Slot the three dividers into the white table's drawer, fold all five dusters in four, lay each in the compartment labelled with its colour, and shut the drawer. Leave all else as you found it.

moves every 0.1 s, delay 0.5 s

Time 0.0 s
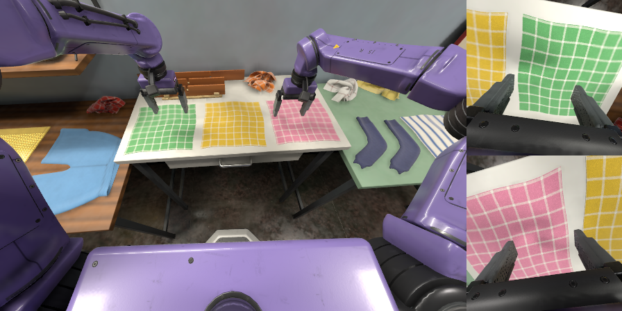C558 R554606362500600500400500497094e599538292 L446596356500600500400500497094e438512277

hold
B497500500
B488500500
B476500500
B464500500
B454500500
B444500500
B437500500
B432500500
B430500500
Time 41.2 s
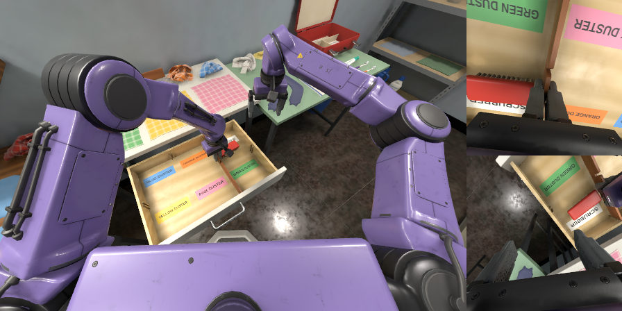C558 R530603358500600500400500492094e592562305 L483654341500600500415500447009e457534296

hold
hold
L500498500
L500493500
L500489500
L500489500
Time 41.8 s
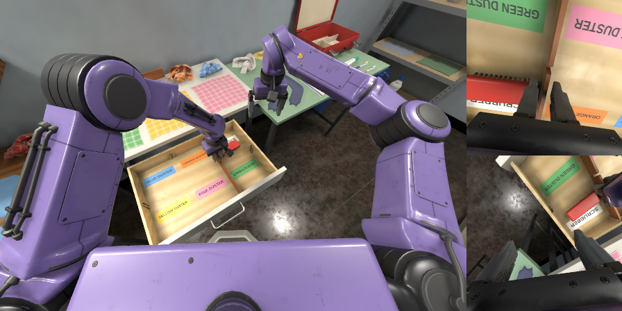C558 R530603358500600500400500492094e592562304 L483654341500600500415500447023e457534295

L500493499
hold
hold
hold
L500490500500500500504
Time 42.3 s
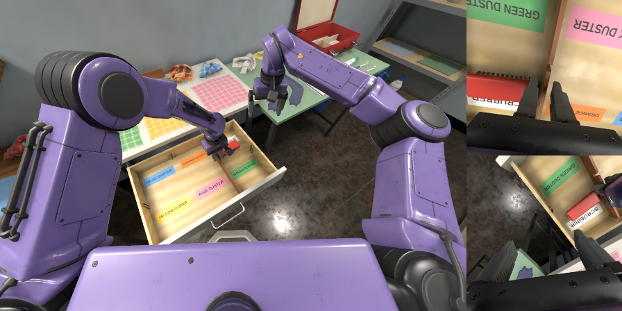C558 R530603358500600500400500492094e592562304 L483652341500600500415500447023e456532294

L500479500500500500508
L500470500
L498467499500501500500
L489467497500506500500
L478467495500512500500
L470468494500517500500
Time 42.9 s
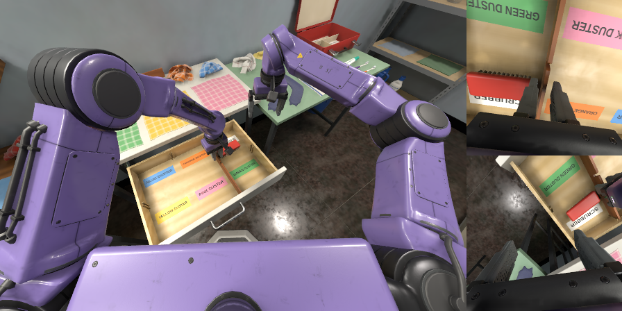C558 R530603358500600500400500492094e592562304 L483651341500600499415500447028e456532294

L465468493500519500500
L465468493500520500500
L464468493500520501500
L464468493499520501500e460484481
L464468492499520501500
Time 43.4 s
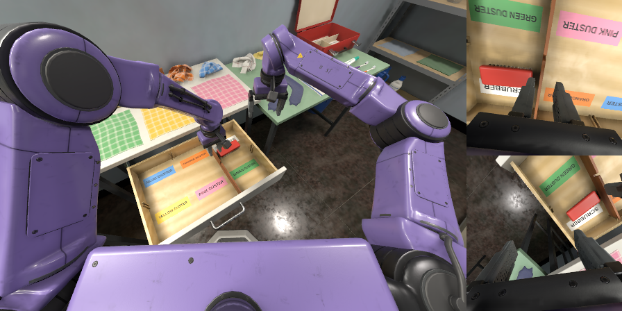C558 R530603358500600500400500492094e592562304 L480639341500600500413500451031e452524289

L464468492499520500500
L464468492500520500500
L464468493500520500500
L466469493500519500500
L475478495500515501500
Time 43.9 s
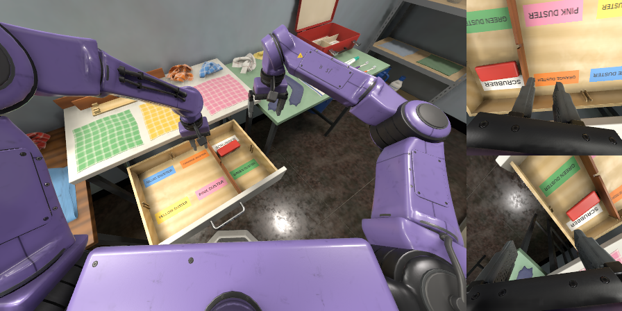C558 R530603358500600500400500492094e592562304 L467626338500600500403500475031e438516282

L485487497
hold
hold
L500500500499500500500
hold
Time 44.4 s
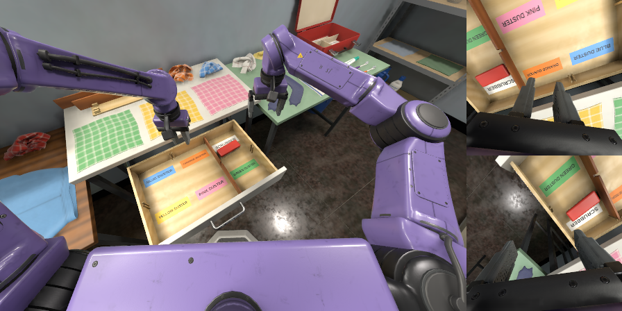C558 R530603358500600500400500492094e592562304 L452612335501600500400501505031e420511271

hold
B501500500
B509500500
B524500500
B540500500
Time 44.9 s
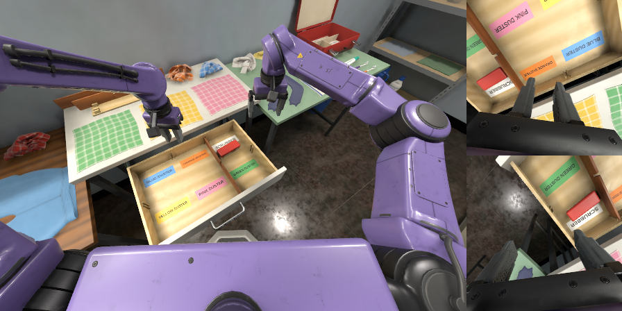C558 R530603358500600500400500492094e592562304 L449610334500600500401500510031e419511270

B552500500
B556500500
B554500500
B544500500
B529500500
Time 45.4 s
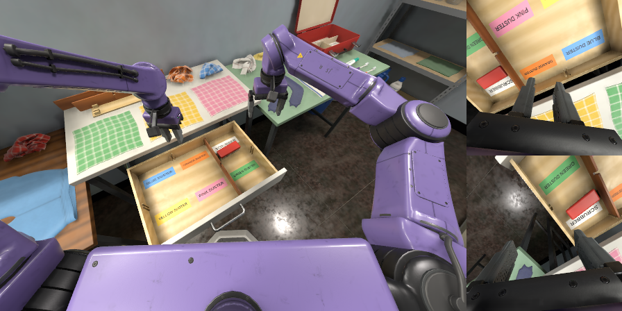C558 R530602359500600501400500492094e592562307 L449610335500600500400500510031e419511272

B514500498
B513500486
B522499468
R502500501 L502500502 B534498451
B538498446
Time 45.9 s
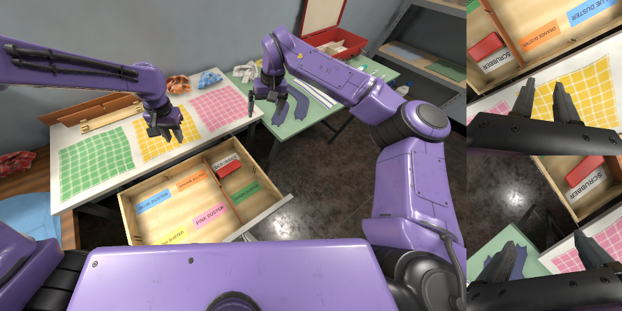C559 R530603358500600500400500492094e592562304 L449611334500600499400500510031e419511270

R503504505 B534499455
B522499472
hold
R497495493 L497497492
hold
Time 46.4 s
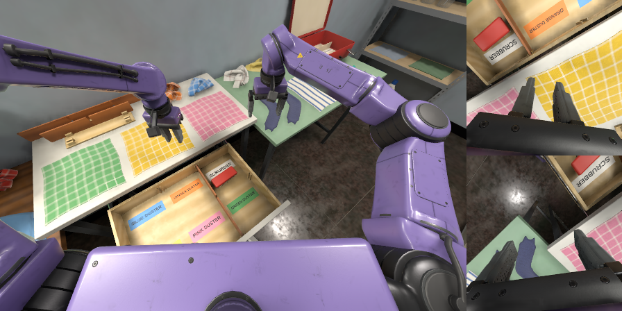C558 R530602359501600501400501493094e594562306 L450610335500600500400500510031e420511275

L499500500
hold
hold
hold
hold
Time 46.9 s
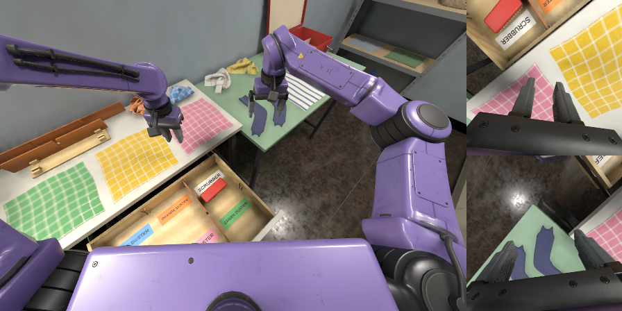C558 R530602359500600500400500492094e593562305 L450610335500600500400500510031e419511271

hold
hold
hold
hold
hold
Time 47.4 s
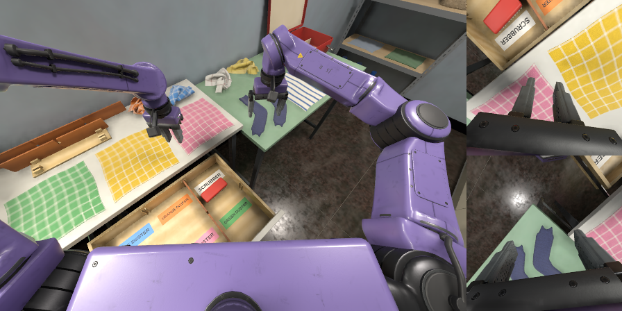C558 R530603358500600500400500492094e592562305 L450610335500600500400500510031e419511271

L482500502500503500500
L464500504500507500500
L447500506500510500500
L440501506500511500500
L439501506500512500500e462514490
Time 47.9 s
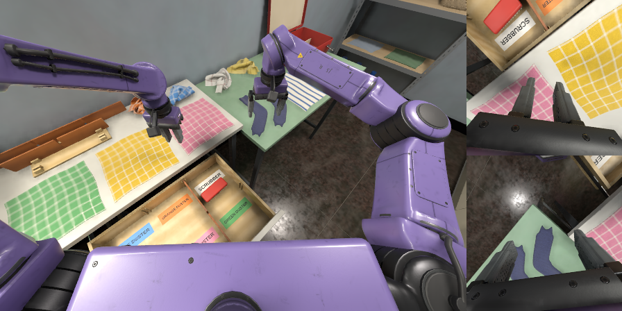C558 R530603358500600500400500492094e592562304 L450611334500600500400500510031e419511270

L439501507500512500500e463516490
L439500507500512501500e465517490
L439501507500511501500
L439500507500511501500
L439500506500511500500
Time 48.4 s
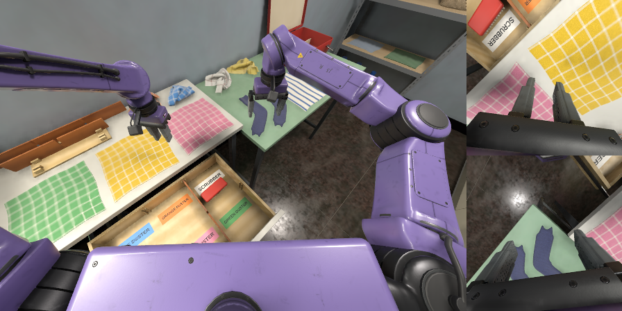C558 R530603358500600500400500492094e593562304 L435611336500600500402500520031e408514268

L439500506500512500500
L439501506500512500500e475521494
L439501507500512501500e476522495
L439501507500511501500
L439501507500511501500
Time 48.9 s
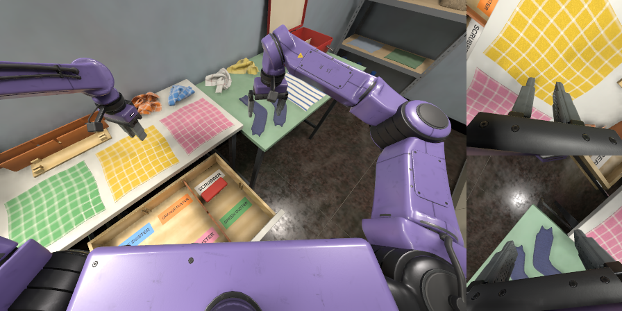C558 R530603358500600500400500492094e592562304 L411611339500600500406501535031e396521264

L440501507501511501500
L440501507501511501500
L440500506501511501500
L439500506500511500500
L439500506500512500500e492526513
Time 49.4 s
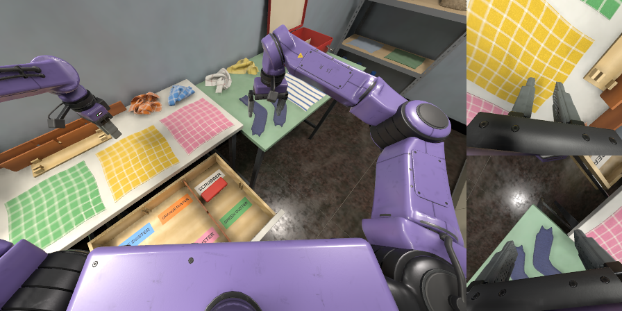C558 R530603358500600500400500492094e592562304 L387611342501600499413501549031e387529263

L439500507500512500500
L440501507500512501500
L439501507501511501500
L443501507501511501500
L458500506
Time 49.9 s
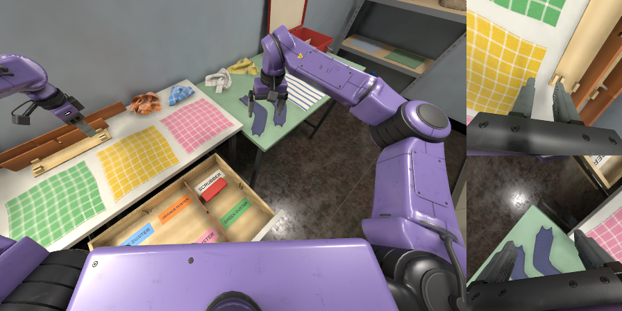C558 R530603358500600500400500492094e592562304 L364611344501600500421501562031e382538266

L476500504
hold
L498499501500501501500
hold
hold
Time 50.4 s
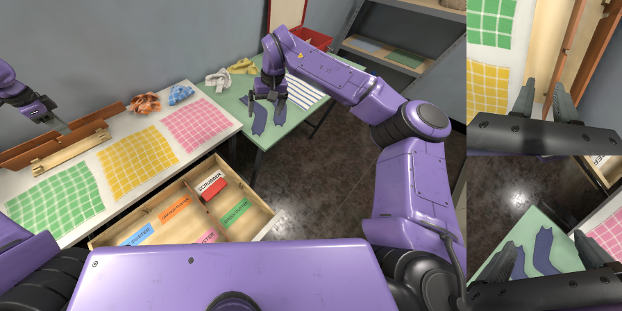C558 R530603358500600500400500492094e592562304 L343611346501600500431501572031e382547274

hold
L500509501
L501518500
L501526500
L500529500
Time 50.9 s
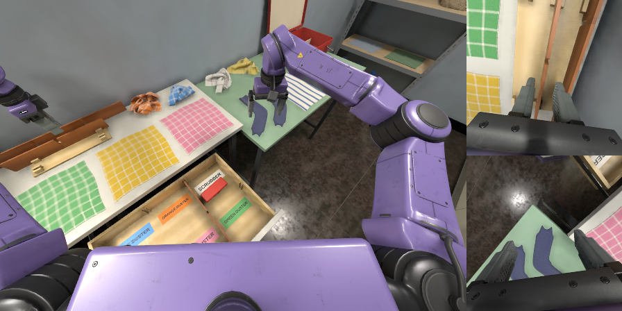C558 R530603358500600500400500492094e592562305 L336611347500600500434500575031e384552279

L500529500
L500527500
L500520500
hold
hold
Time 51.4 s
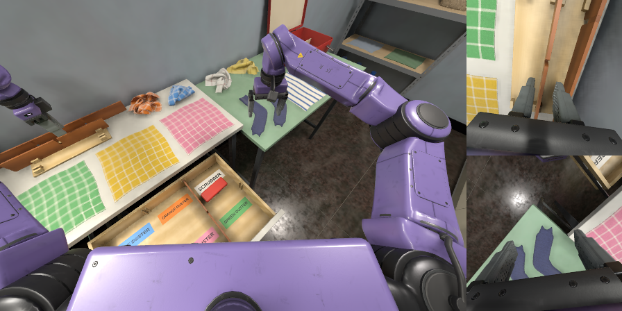C558 R530603358500600500400500492094e592562304 L337617347500600500434500575031e384554279

L500501500501500500468
hold
hold
hold
hold
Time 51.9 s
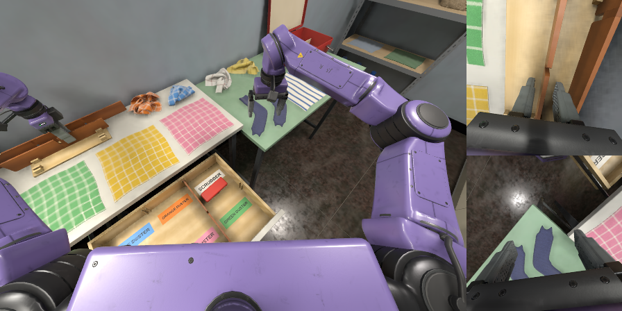C558 R530603358500600500400500492094e592562304 L337625347500600500434500575031e383556279

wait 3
L500494500
L500488499
L500482500
L502479498
L510474489499500500500
L520473479499499500500
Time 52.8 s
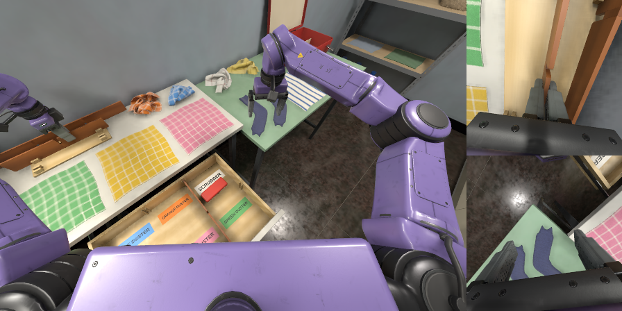C558 R530603358500600500400500492094e592562304 L337625348500600500434500575009e383556279

L536478474499496500500e483466450
L548485474500492500500e485470449
L557492477500489499500
L561495480500488499500
L562497481499487499500
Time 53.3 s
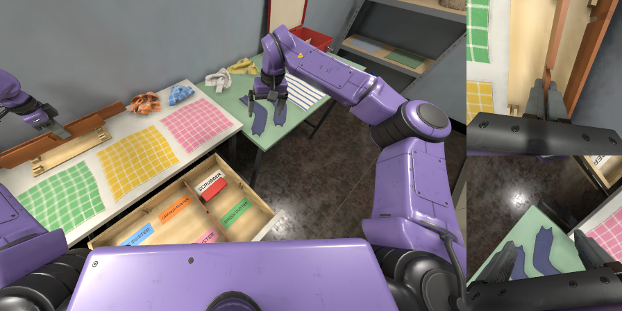C558 R530603358500600500400500492094e592562304 L337619347500600500434500575009e383553277

L561498481499486499500
L558499482499484499500e507478482
L555501485499481499500e509479488
L552503487499479500500e511479493
L550504489499478500500
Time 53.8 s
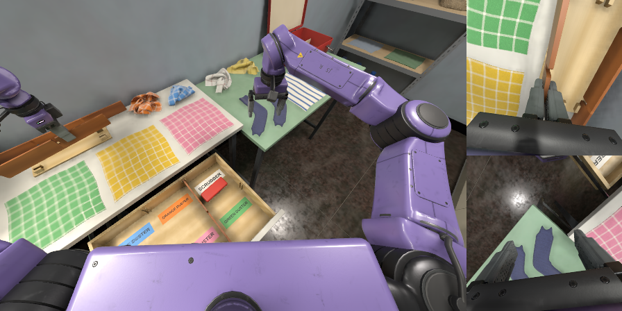C558 R530603358500600500400500492094e592562304 L356613337500600501426499567009e378539257

L550504489500478500500
L550504489500478499500
L550504489500478499500
L550504490500478499500e522478505
L550503490500478500500e524479506
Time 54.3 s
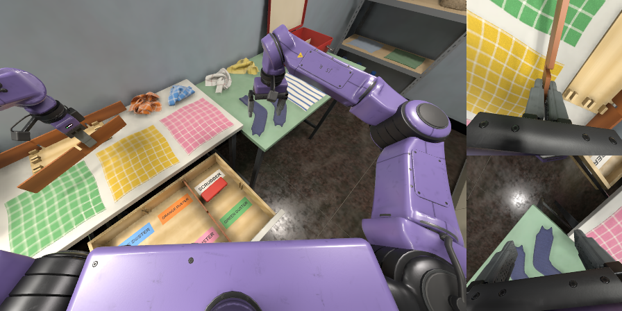C558 R530603358501600500400501492094e592562305 L376613332500600500414500550009e380532252

L550503490500478500500
L550503489499478500500
L550504489499478499500
L550504490500479499500
L549504490500479499500e530482510
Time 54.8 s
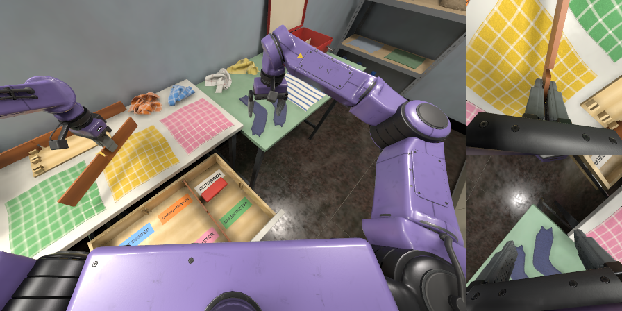C558 R530603358501600500400501492094e592562304 L397615328500600500402500520009e390521253

L549504490500479500500e532483510
L549504490500478500500
L550504490500478500500
L550504490500478499500
L550504490500478499500
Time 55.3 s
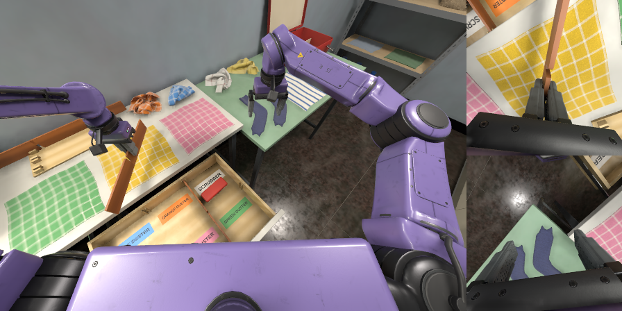C558 R530603358500600500400500492094e592562304 L414616324500600500400500493009e399514256

L547504490500479499500
L534503493500485499500
L520501495
hold
hold
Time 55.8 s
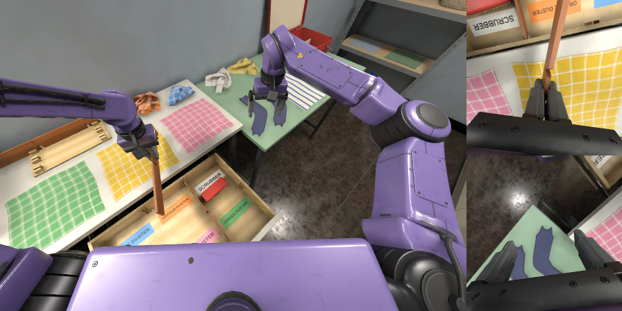C558 R530603358500600500400500492094e592562304 L435618320499600500408499462009e416507261

hold
hold
hold
hold
B496500505
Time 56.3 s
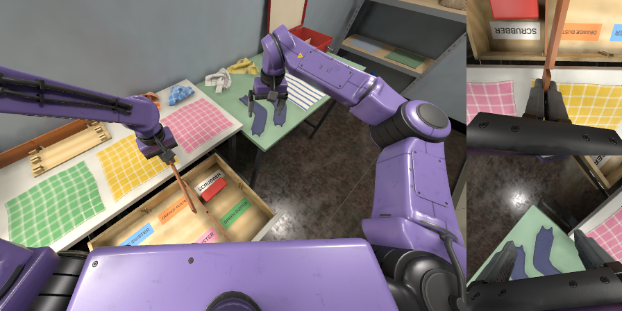C558 R530603358500600500400500492094e592562304 L446619318500600500415500447009e423505262

B486500519
L499500499 B474499537
R497497496 B464499546
L497498495 B462499544
B468500535
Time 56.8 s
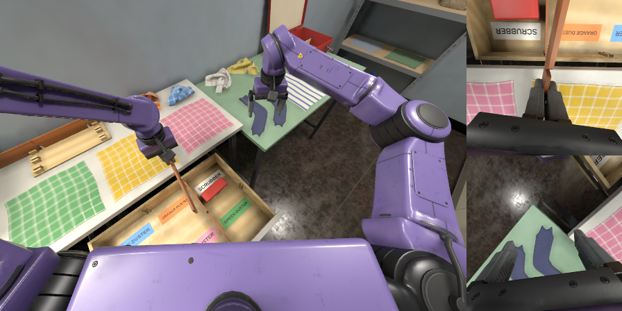C558 R530603358500600500400500492094e592562304 L446619318500600500415500447009e423505261

L502499501 B482500520
L503501505 B490501504
R503504506 B484501499
R501502502 B467501500
B452501498
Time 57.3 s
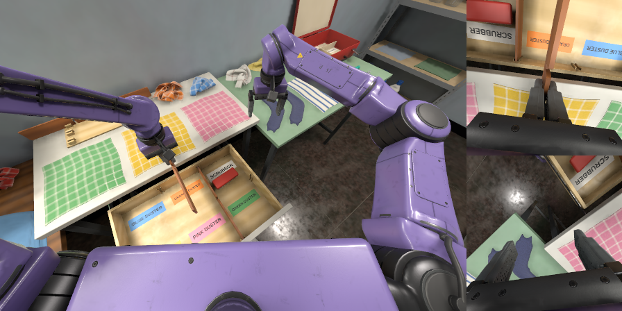C558 R530602359501600500400501492094e593562305 L446619318501600500415501447009e424505262

B445501496
B444501497
B451501497
B464501498
B482501499
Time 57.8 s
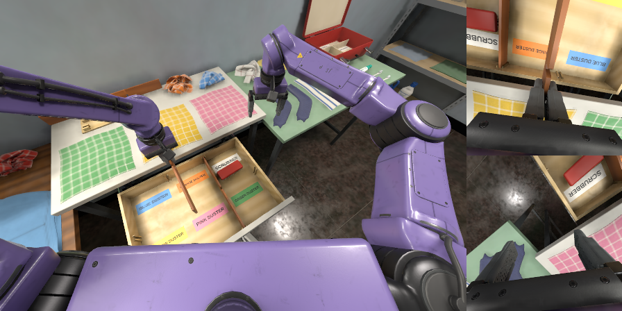C559 R530604357500600499400500492094e592562300 L446620316500600499415499447009e423505258

hold
hold
hold
hold
hold
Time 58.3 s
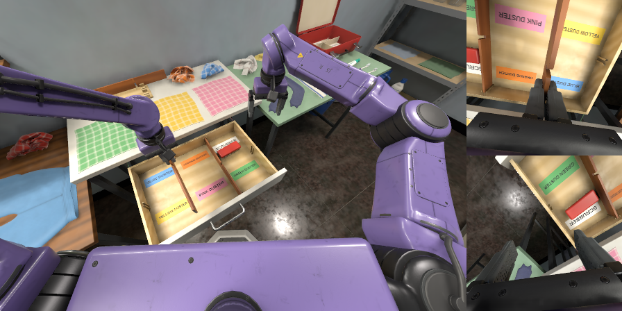C558 R530602359500600501400500492094e592562305 L446619318500600501415501447009e424505262

hold
hold
hold
hold
L501512500 B500500500
